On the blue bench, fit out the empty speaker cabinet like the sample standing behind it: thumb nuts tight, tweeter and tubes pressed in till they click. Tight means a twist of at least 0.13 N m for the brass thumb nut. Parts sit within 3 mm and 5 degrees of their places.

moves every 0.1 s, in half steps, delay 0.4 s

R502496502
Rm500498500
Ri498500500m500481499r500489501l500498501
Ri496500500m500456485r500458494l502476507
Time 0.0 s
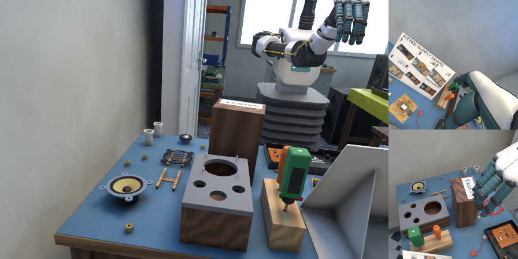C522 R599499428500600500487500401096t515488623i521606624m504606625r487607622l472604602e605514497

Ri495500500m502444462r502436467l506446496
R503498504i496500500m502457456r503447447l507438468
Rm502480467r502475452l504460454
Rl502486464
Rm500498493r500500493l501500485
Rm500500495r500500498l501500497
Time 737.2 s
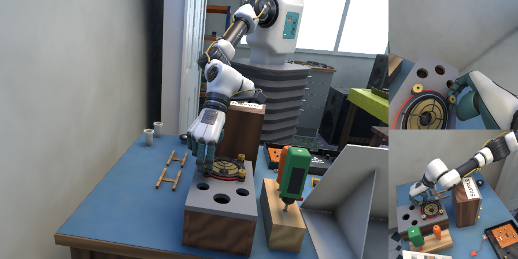C522 R514578392500600500461500408013t507534623i524560624m507564626r490542556l478542551e521529496

R500496502500420500500
R498496502500426500500
R500494502500432500500i499498499
R503494504500450498500
R503494504498472498500
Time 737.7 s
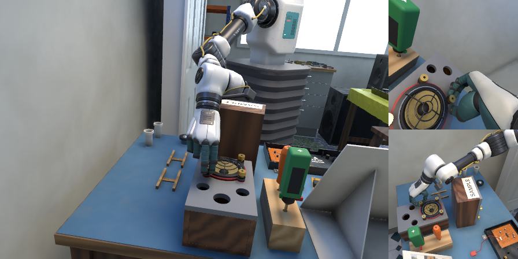C522 R513578392500600501497501400015t507532623i524561624m507564626r490542556l478542551e515525497

hold
hold
Ri501500501
hold
Rt500497500i501502501m500502500
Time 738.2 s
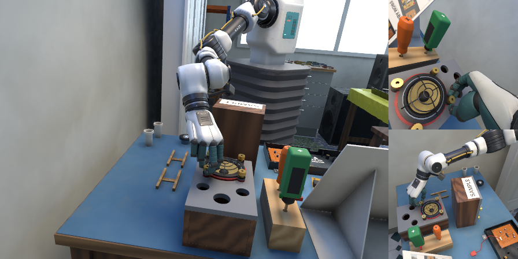C522 R513578392500600500537500407015t507532623i523560624m507564626r490542556l478542551e516519492

Rt504496500i500504500r500499504l500500503
Rt506496501i500505501l501498505
Rt506498501r500499507l501497505
Rt504499501r500499505l501498504
R503494504r500499504l500500503
R503492504r500500502l500500502
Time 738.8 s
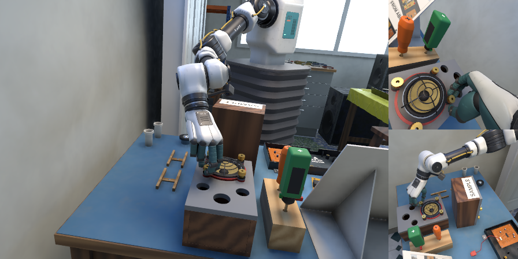C522 R513578392500600500537500407020t509529623i524563625m507565626r490541558l478542552e516519493

R507474503500502500500t501500500r500500502l500500502
R513452504500506500500
R529450501500518500500
R544470497500530502500
R558490495500538500500
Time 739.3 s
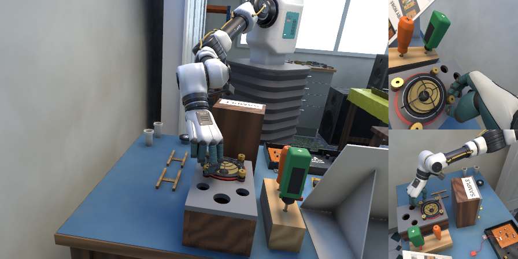C522 R513578392500600500537500407023t514528624i524566626m507566626r490540565l478540558e516519493

R564496494500540500500
R564496494500540500500
R562496492500540500500
R552502494500536500500
R542510496500528500500
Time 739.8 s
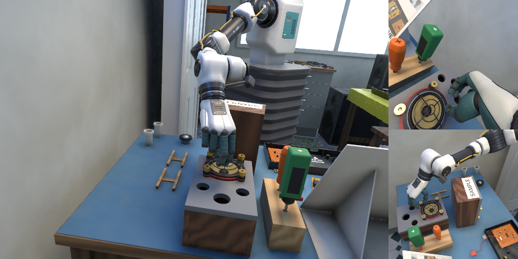C522 R522571391500600500518500402023t515528624i524566626m507566626r490540566l478539559e514521495

R526512499500516500500
hold
R500498502498502500500
hold
hold
